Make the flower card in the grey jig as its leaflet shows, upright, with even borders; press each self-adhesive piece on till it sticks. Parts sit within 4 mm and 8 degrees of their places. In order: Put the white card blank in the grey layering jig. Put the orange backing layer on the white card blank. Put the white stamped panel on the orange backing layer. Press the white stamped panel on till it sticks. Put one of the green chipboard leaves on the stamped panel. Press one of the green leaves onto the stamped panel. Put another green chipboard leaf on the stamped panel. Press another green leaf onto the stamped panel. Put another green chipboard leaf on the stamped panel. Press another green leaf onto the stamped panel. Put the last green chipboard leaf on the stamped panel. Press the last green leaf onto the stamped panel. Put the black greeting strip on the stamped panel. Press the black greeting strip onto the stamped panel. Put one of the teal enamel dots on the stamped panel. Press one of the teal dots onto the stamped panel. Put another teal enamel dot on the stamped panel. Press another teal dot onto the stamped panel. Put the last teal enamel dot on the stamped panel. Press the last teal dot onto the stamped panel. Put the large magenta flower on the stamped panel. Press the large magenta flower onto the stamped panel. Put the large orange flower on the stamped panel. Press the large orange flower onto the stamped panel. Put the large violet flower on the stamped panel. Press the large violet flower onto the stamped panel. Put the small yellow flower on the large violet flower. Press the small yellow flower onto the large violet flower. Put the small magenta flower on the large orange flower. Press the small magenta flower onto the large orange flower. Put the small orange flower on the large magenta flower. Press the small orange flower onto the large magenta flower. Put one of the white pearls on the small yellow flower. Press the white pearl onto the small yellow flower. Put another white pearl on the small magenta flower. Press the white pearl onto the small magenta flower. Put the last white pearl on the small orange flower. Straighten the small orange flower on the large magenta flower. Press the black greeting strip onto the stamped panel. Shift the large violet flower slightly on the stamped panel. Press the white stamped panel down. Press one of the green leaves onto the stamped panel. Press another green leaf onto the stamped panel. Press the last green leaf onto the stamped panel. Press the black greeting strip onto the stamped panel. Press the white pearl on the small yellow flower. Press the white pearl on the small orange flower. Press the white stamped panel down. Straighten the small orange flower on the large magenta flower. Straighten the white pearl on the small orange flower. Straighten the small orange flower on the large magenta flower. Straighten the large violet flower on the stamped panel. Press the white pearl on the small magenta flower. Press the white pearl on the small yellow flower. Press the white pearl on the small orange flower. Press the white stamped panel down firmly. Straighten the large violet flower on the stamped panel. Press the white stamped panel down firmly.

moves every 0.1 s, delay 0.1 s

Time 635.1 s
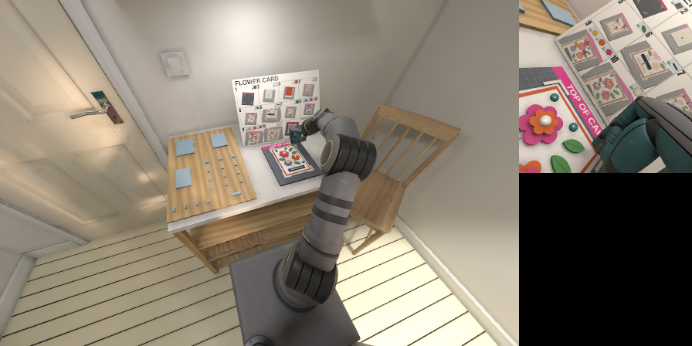C550 R542634408497600504445495583000t518537568i515539604m505536562e548564313 E482550

R501511501
R500509500
hold
hold
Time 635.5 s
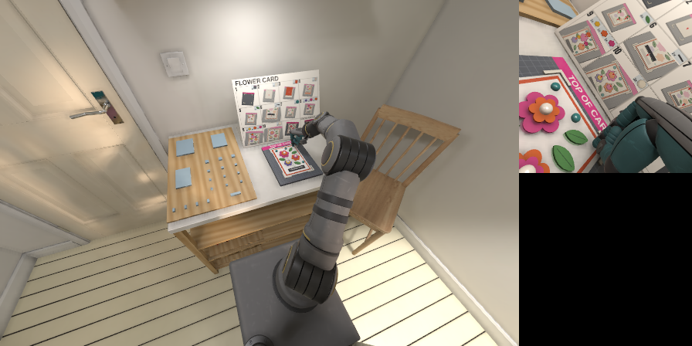C550 R543637409497600505445495583000t518537568i515539604m505536562e549565314 E482550

hold
Ri499502501
hold
hold
Ri499503501
Ri499502501
hold
Ri499503501
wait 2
R500503500
R500500500
R500498500
R500496500i499503501
